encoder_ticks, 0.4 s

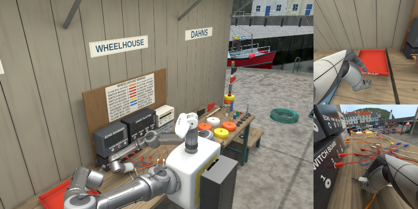R joints 82 5 -106 41 -112 97 10, 696 -88 15, 56 -31 -77, -48 -88 0, 3, tips 16 37 134, 17 64 135, 7 47 80, -11 44 71. L joints 103 109 -110 131 -116 41 -90, 490 357 252, 18 -38 -91, -90 -43 1, 16, tips 15 -28 134, 16 -74 136, 6 -47 80, -11 -43 71. Torso joints 784. Base. Camera -448 836 1168, 61 -69 -38, -76 -65 -3
2980,2108,847,2517,769,3155,2161,3,16,37,134,17,64,135,7,47,80,-11,44,71,3217,3291,795,3535,729,2513,1027,16,15,-28,134,16,-74,136,6,-47,80,-11,-43,71,784,0,0,2048

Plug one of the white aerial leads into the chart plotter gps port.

2987,2107,838,2536,758,3164,2197,0,18,55,127,20,47,128,7,47,74,-11,44,66,3217,3291,795,3535,729,2513,1027,16,15,-28,134,16,-74,135,6,-47,80,-11,-43,71,784,0,0,2048
